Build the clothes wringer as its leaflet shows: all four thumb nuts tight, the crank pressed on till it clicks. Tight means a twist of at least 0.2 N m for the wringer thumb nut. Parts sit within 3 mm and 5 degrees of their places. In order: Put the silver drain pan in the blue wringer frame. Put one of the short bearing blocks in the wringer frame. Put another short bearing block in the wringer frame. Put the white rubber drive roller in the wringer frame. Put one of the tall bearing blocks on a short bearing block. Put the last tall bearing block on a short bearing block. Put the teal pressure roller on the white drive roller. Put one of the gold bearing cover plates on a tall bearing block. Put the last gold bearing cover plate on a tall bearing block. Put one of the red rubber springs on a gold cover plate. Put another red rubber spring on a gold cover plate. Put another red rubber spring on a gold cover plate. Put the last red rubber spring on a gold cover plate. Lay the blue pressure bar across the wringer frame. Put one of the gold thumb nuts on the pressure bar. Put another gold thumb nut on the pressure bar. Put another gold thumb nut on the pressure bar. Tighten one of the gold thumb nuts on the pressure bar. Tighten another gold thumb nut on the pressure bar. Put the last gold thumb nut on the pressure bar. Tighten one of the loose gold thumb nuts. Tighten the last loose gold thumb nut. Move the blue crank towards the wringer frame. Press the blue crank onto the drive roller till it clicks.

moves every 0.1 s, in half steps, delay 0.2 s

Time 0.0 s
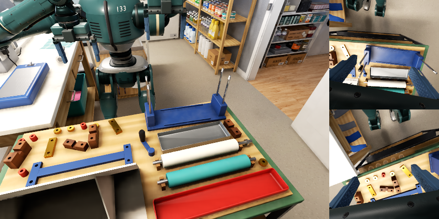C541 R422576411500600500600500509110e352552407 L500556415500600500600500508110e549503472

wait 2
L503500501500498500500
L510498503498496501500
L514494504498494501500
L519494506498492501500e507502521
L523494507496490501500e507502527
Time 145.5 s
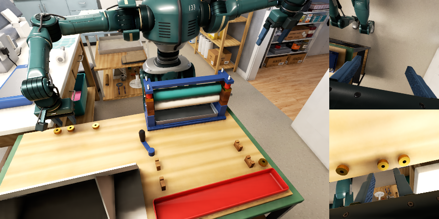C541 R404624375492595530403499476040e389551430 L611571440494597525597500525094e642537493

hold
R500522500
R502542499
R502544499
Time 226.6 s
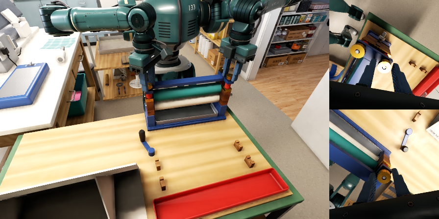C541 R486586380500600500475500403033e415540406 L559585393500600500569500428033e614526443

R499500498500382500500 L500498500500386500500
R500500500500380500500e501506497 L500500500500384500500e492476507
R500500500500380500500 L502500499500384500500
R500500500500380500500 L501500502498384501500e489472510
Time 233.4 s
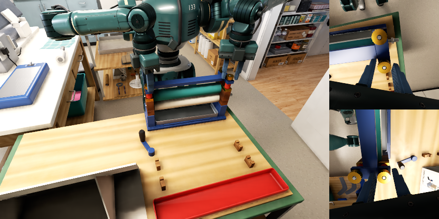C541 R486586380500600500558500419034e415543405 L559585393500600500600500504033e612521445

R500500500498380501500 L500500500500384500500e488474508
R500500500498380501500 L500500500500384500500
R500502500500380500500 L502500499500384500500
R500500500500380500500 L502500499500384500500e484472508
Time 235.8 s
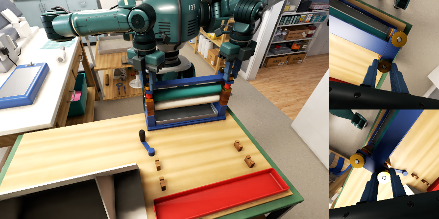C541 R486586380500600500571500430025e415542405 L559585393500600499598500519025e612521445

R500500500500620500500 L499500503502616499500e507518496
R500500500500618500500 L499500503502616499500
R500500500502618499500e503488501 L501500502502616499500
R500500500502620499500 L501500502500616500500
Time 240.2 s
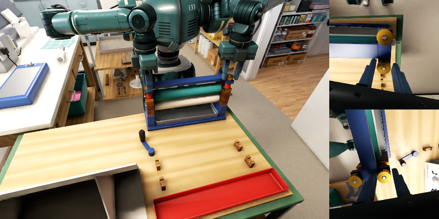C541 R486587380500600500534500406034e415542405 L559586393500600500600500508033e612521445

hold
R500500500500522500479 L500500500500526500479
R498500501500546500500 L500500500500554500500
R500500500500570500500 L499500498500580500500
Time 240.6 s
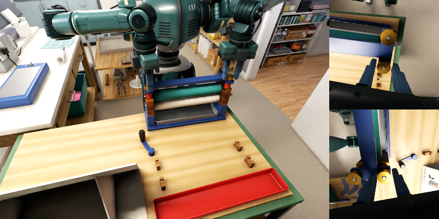C541 R486587380500600500530500404033e415542405 L559586393500600500600500503029e613522445

R500500500500588500500e499490503 L500500500500598500500e504516494
R500500500500596500500 L500500500500606500500
R500500500500598500500 L500500500500608500500e505516496
R500500500500598500500 L500500500500610500500
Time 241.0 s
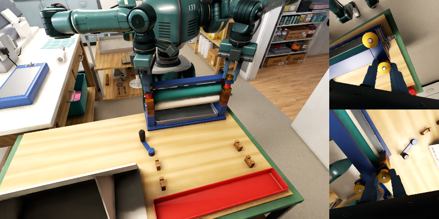C541 R486587380500600500471500404025e415540406 L559586393500600500580500440025e614526444

R500500500500596500500 L497500499500610500500e505516496
R500500500500596500500 L497500499500610500500
R500500500500598500500e499490503 L497500499500610500500
R500500500500598500500 L497500499500610500500
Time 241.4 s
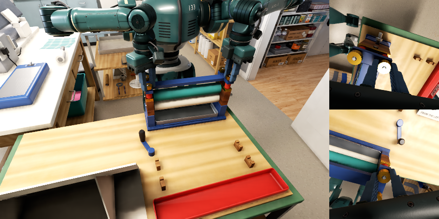C541 R486587380500600500415500447025e414539406 L559586393500600500512500401025e615530443

R500500500500598500500 L497500499500610500500e501512496
R500500500500598500500 L497500499500610500500
R500500500500598500500e499486504 L497500499500610500500
R500500500500598500500 L497500499500610500500
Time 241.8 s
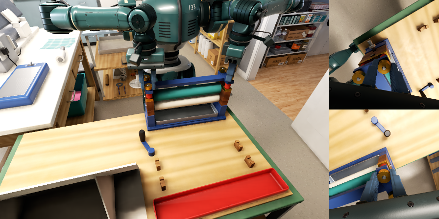C541 R486587380500600499401500517025e414537406 L559586393500600500436500423025e616533442

R500500500500598500500 L497500499500610500500e498510494
R499500498500598500500 L497500499500612500500
R499500498500592500500 L496500499500604500500
R500500500500560500500 L496500501500566500500
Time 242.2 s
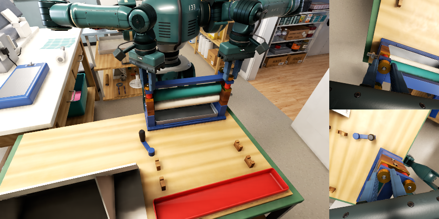C541 R486587380500600499436500577025e415535407 L559586393500600500400500493025e616536441

R500500500499526498500
hold
hold
R500500500500500500500
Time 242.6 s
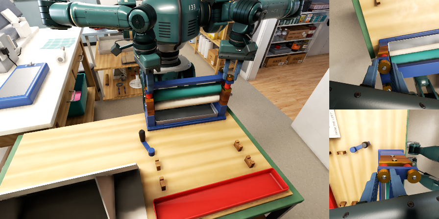C541 R486587380500600499459501591025e414534407 L559586393500600500402500521025e616537441

hold
R500500500500514500500 L497500499500516500500e498494501
R500500500500540500500 L496500499500542500500
R498500501500556500500e501488504 L496500501500556500500
R498500501500552500500 L496500501501554502500
R498500501500540500500 L498500501501540502500
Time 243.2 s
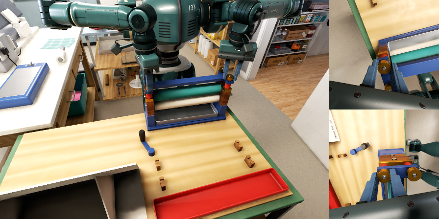C541 R486587380500600499476501597025e415533407 L559586393501600500408501539025e616537441

R498500501502530499500 L498500501500530500500
R500500500502520499500 L498500501500520500500
R500500500500510500500 L498500501500510500500
hold
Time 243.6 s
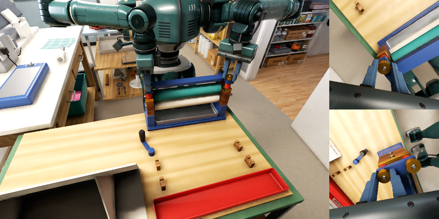C541 R486587380500600500502500600025e415533408 L559586393500600500421500561025e617539440

hold
R500500500500502500514 L498500501500502500514
R500500500500500500511 L498500501500502500511
R500500500500500500500
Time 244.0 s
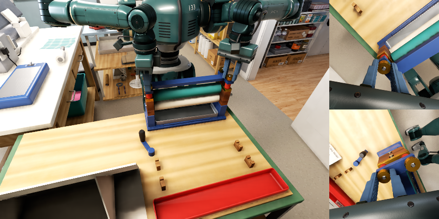C541 R486587380500600499504501600025e415533408 L559586393500600500422500563025e616539440

hold
R501486497 L501486504
R499460492 L500462506
R502450468500498500500 L495444529e505468515
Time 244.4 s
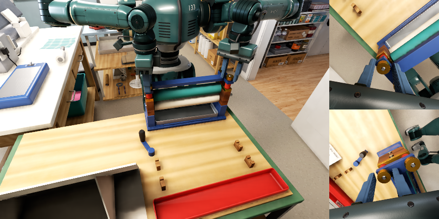C541 R486587380500600500504500600036e415532408 L559586393500600500423500564036e616538440

R504464433500494500500 L486442564e512466523
R504504414500492500500 L482452591e519470531
R504556420500494500500 L480470602e522476533
R502594432498494501500 L479484598e518482528
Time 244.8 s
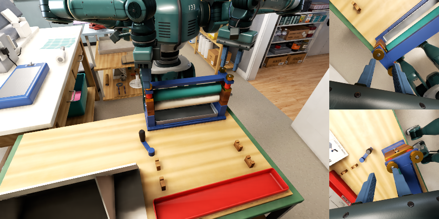C541 R486578370500600500502500600036e420531405 L557575402500600499423501564036e619532445

R501608442 L484494582e513490519
R503610446498496501500 L489498554e508494512
R503610448500496500500 L495500523
R501600453500496500500
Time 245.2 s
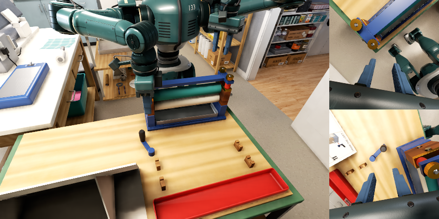C541 R487597356500600500498500600036e426540400 L553571421500600499423501564036e622529449

R500582464498496501500
R500554477
R501524489
hold
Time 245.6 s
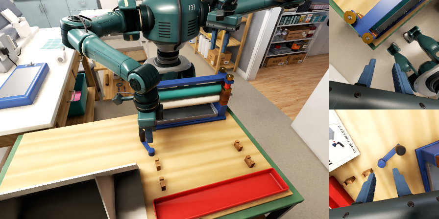C541 R488616347500600500495500600036e432548396 L553571423500600499423501564036e622529449

hold
R501524502
R501548502
R500558500 L500500500
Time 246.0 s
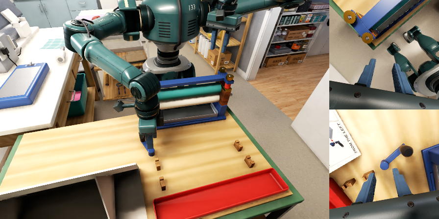C541 R488618346500600500495500600036e432549396 L553571423500600499423500564036e622529449

R500552500
R500540500
R500528500
R500514500
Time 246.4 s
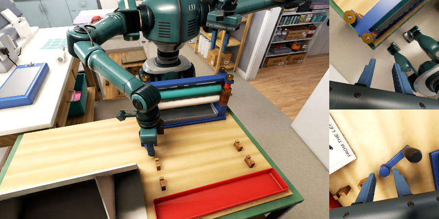C541 R488630347500600500495500600036e434555396 L553571423500600499423500564036e622529449

hold
hold
R500500500499500498478
hold
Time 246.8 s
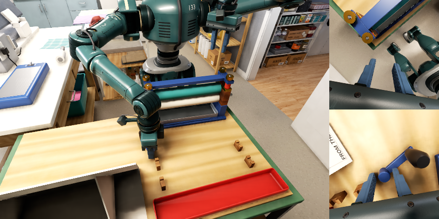C541 R488632347500600500495500600036e434556395 L553571423500600499423500564036e622529449

R500500500500500500500
hold
R502494499
R508468504500498500500
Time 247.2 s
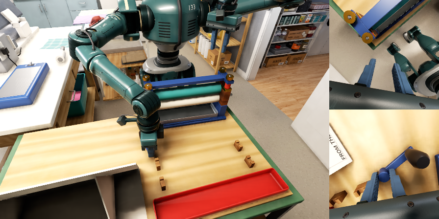C541 R488632347500600499495501600024e433556396 L553571423500600499423500564036e622529449

R522444509500492500500
R562456527500476500500
R604484545501460502500e563484487
R626502554501454502500
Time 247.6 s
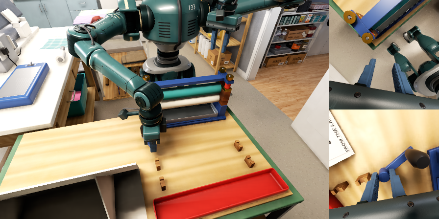C541 R494624349501600499487501599023e435552395 L553571423500600499423500564036e622529449

R628504553500452500500
R628506553500452500500
R624508553500454500500
R609506545500460500500
